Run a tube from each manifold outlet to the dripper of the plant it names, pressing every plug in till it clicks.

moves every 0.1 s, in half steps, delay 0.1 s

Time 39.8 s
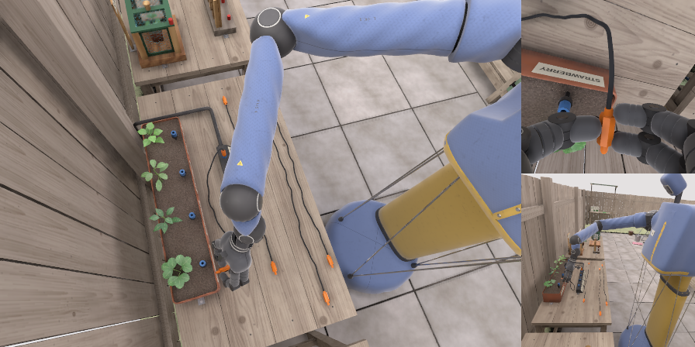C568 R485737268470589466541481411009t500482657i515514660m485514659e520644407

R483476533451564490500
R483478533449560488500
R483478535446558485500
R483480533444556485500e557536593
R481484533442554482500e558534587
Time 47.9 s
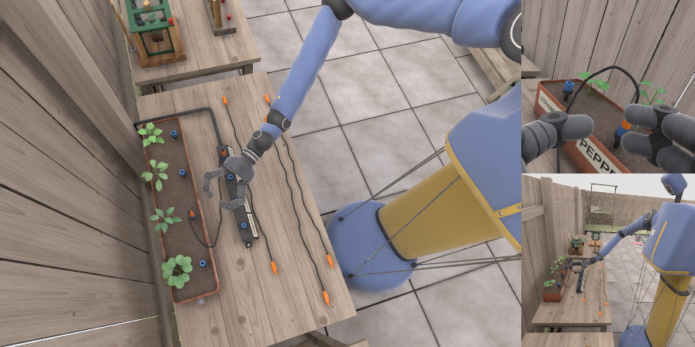C568 R477743320446522419418463544027t500475658i515524660m485524660e571665471

R541484478560452537500
R537488477558450536500
R535488477556448538500
R534492474551446539500e453460478
R532494472549444539500
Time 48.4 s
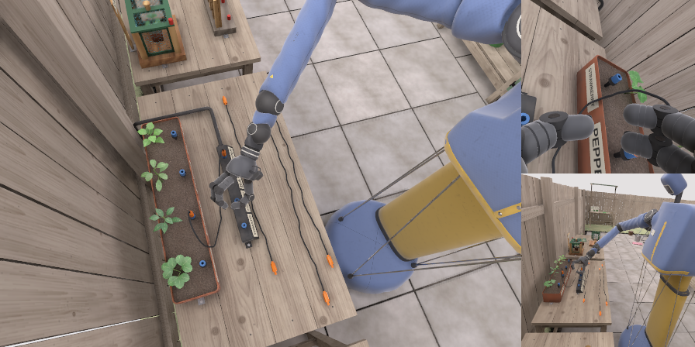C568 R487741315468551420432429483027t500475658i515524660m485524660e562652470

R531496469547444538500
R531496469545442538500
R531498468543440537500
R531500468542438535500
R533502466540434535500
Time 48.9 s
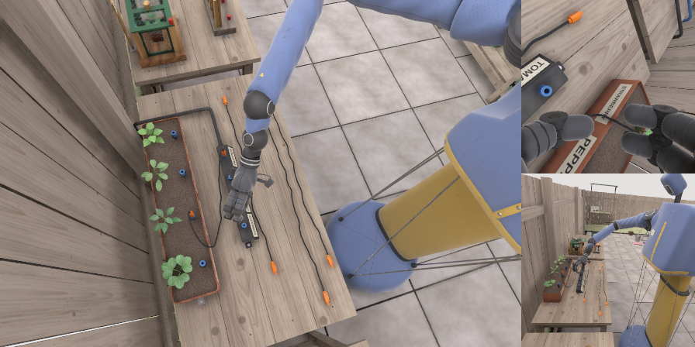C568 R495742308484572433481431430027t500475658i515524660m485524660e550648459

R531504466538434534500e437486426
R532506464536432532500e436484422
R532508462535432529500e436486414
R534510462535430528500
R532512462533430527500
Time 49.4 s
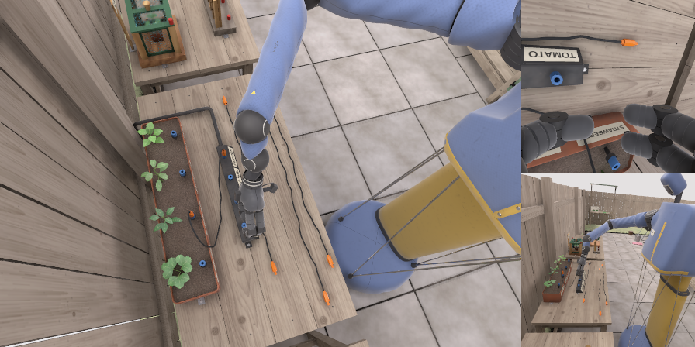C568 R504745300495588453545460420027t500475658i515524660m485524660e534645439

R535514460532428525500
R535518460530426522500
R537522457531426518500e448486381
R537526457529426516500
R538532455528426514500
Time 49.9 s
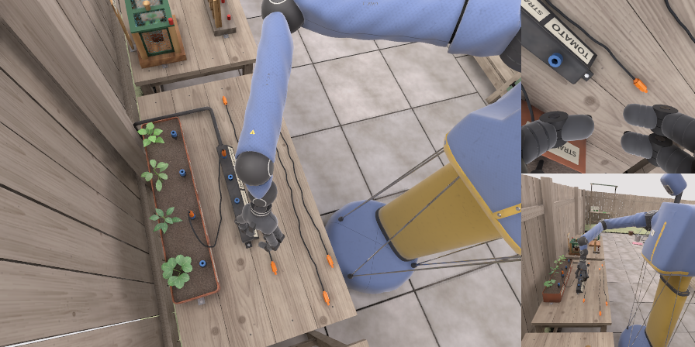C568 R512751290499597476591491461027t500475658i515524660m485524660e521642411

R542540453529426510500
R545552450527428508500
R548566446524432505500e481500360
R544584452514452503500e490500380
R534590462506476501500e503522415
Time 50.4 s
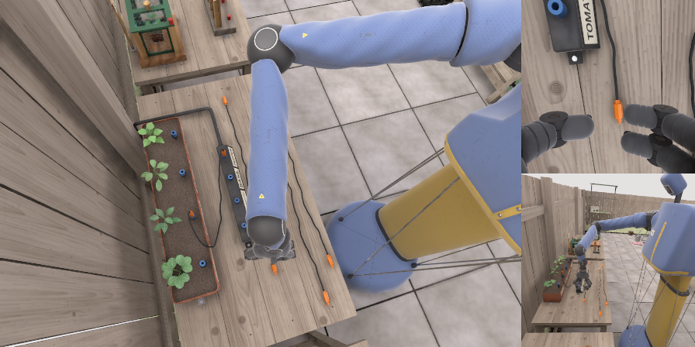C568 R523766278500600498597500523027t500475658i515524660m485524660e515643377

R524578480502492500500
R514554493
R506526499
hold
hold
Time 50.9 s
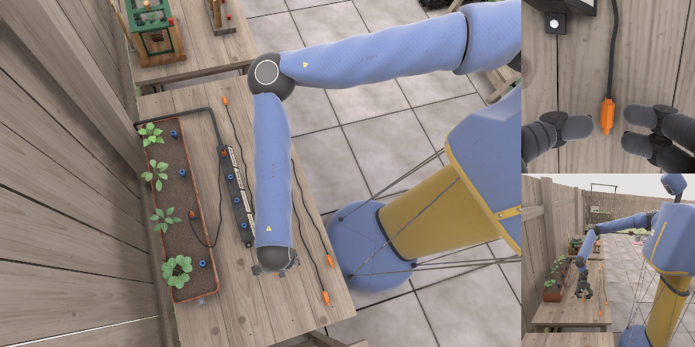C568 R526782274500600500596499529027t500475658i515524660m485524660e517649371

hold
R501510496494502499500
R499524496488502498500
R500532500490502498500
R502530498
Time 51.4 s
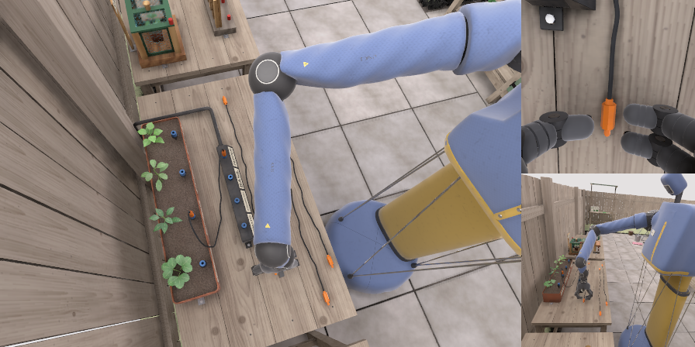C568 R526785274501600495596500528027t500475658i515524660m485524660e518653375

R504524499
R502516498
R504508499
R504502499
Ri500501501
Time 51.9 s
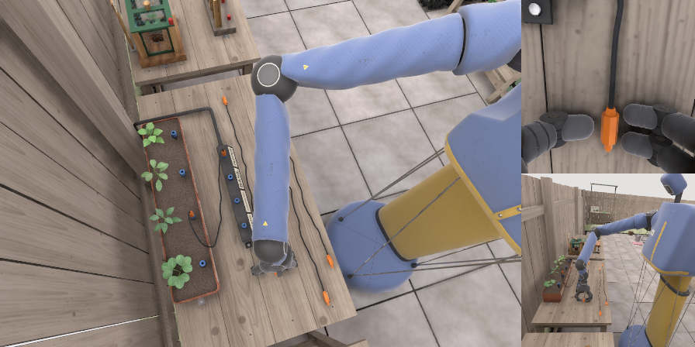C568 R526790274502600494596500528026t500475658i515523659m485524660e519655374

hold
Rt500503500i500497501m500496500
Rt500504500i500496501
Rt500504500m500495500
Rt500504500i500496501m500495500
Ri500496501m500495500
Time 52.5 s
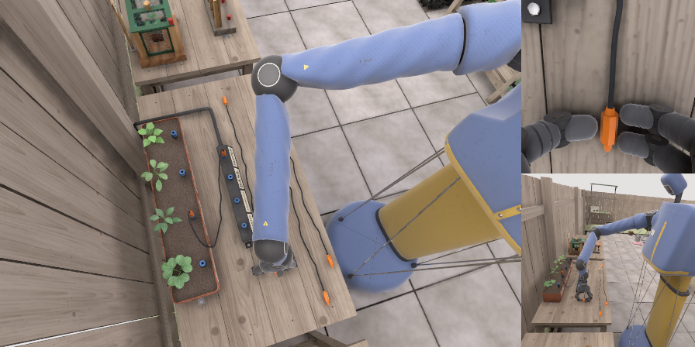C568 R526790274502600494596500528018t500479658i515519659m485519660e519655374

Rt500503500i500496501m500495500
Rt500503500i500496501m500495500
Rt500502499i500498500m500498499
Rt500511493i500491496m500491495
Rt500519487i500485491m500484490
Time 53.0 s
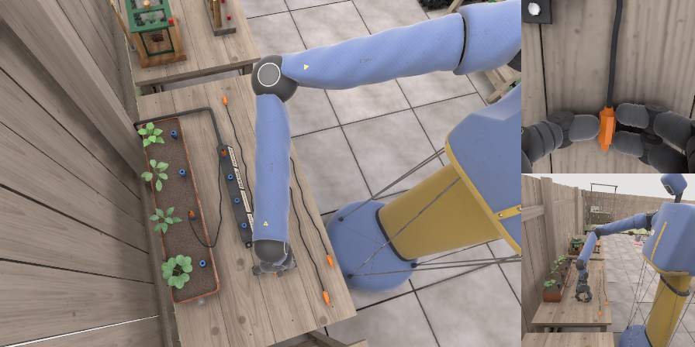C568 R526790274502600494596500528012t500481658i515516659m485515660e519655374

Rt500521485i500483490m500482489
Rt500521487i500481490m500481489
Rm500481490
Rt500520489
hold
R502496498
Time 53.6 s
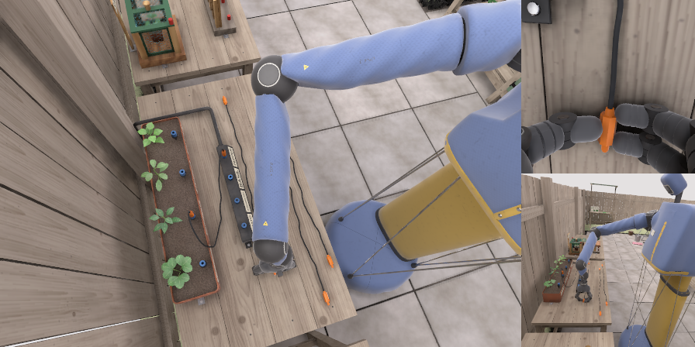C568 R526790274502600494596500528009t500483656i515516659m485514659e519655374

R502480500
R500456500
R494424501
R487398505496502501500e480434531
R479392512484516501500e485432576
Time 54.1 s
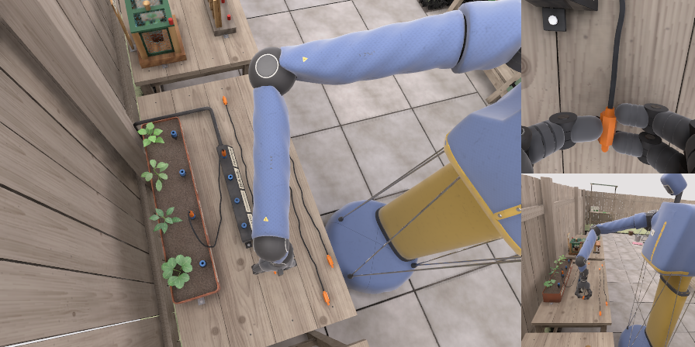C568 R525776274501600493596501527009t500484657i515516659m485515660e516647379

R476400520469532502500e501452627
R477420522462548498500
R481440523458560496500
R484456519457566491500
R484462517456568487500
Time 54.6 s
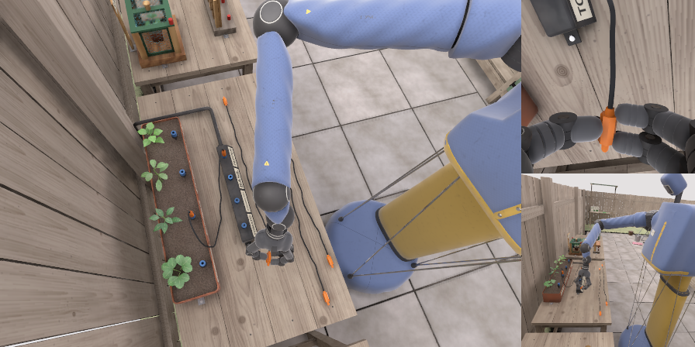C568 R519757279492592463598501483009t500484657i515516659m485515660e522643414

R485468515456566485500e560532626
R486474518454566485500e564532617
R488478518455566483500
R490480520453564480500
R490482518451562478500
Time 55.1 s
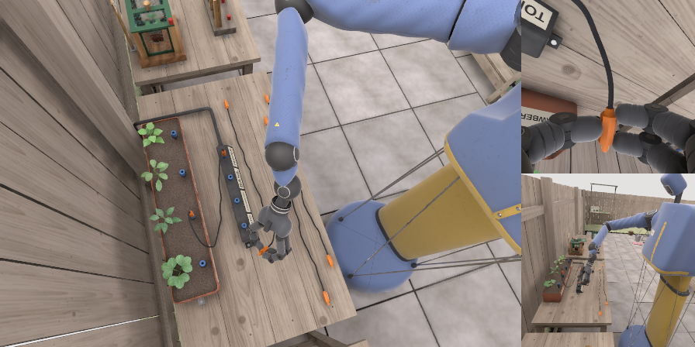C568 R515750283475575439571471436009t500484657i515516659m485515660e537652441

R490486518451562478500
R490488518449560478500e562544555
R490490518447560477500t500519489i500481488m500481488e558548544
R490490518445558479500e556554534
R490494518445556479500
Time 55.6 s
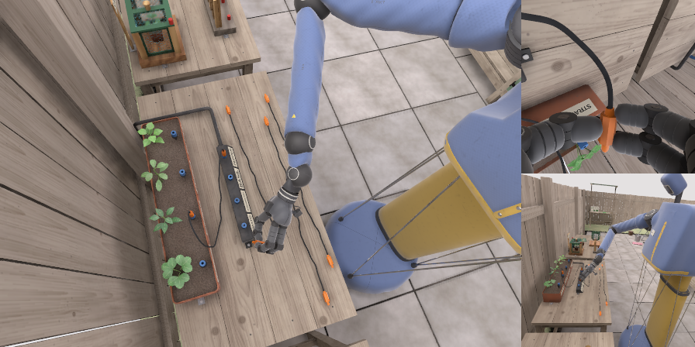C568 R511746287453553429523430433009t500483657i515516659m485515660e552663453

R490496520444554476500
R492498521442552476500
R492498521440550476500
R492502521438546475500e550576486
R492504521436542475500e547572481
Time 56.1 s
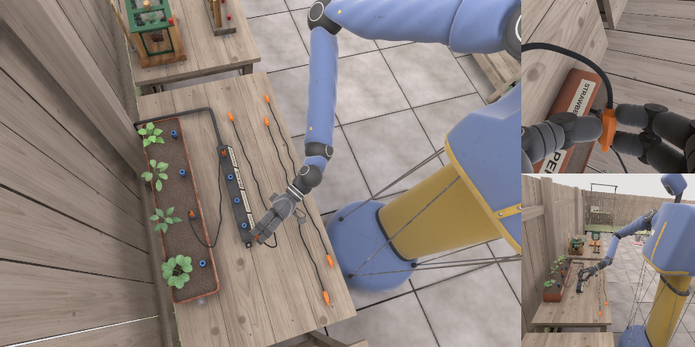C568 R507744293432530433481405477009t500483657i515516659m485515659e565680454

R490504520434540474500e547572479
R489508522432536472500e547566481
R491508523431530470500e542558482
R491512523431526466500e537544489
R489514522432520464500e534534495
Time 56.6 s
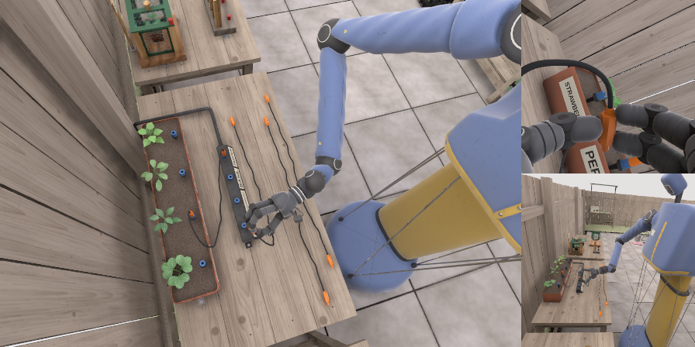C568 R504746299420513442457420542009t500483657i515516659m485515659e575695450

R489514522435514460500e528518504
R489518522435510458500e522508511
R489524522435508456500t500521487i500481490m500481489e518504512
R489532522437508457500e518506510
R485550524444508462500e520512504
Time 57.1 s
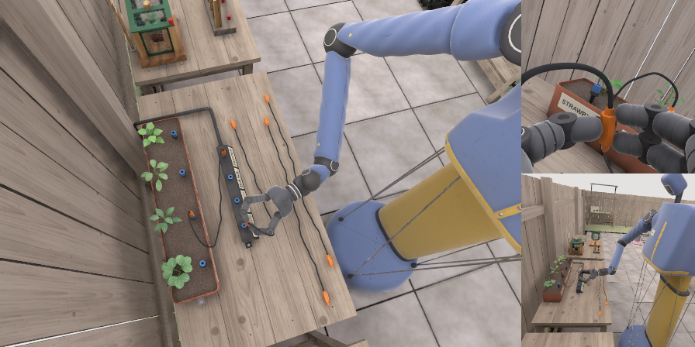C568 R500752305418509443443478579009t500484657i515516659m485515660e581698452

R486564520455506471500
R487564512473502482500
R493550505
R498528500
R502508498500502500500
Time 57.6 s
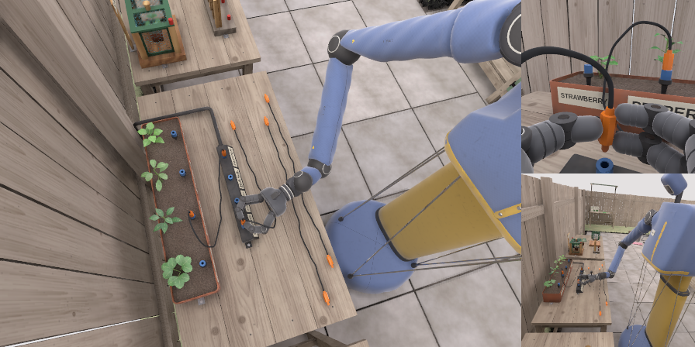C568 R497766308419508443443504582009t500484657i515516659m485515660e585703449

hold
hold
hold
hold
hold
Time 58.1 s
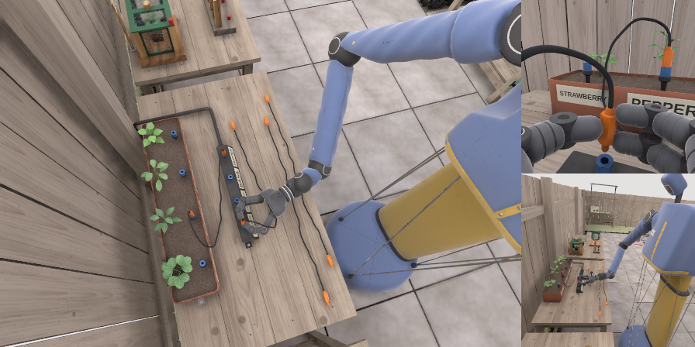C568 R497766308418508443443504582009t500484657i515516659m485515660e586704448

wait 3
R502500498504498503500
R505502497507498506500
R505504497511498508500
R505506497511500508500
R503508496507500506500
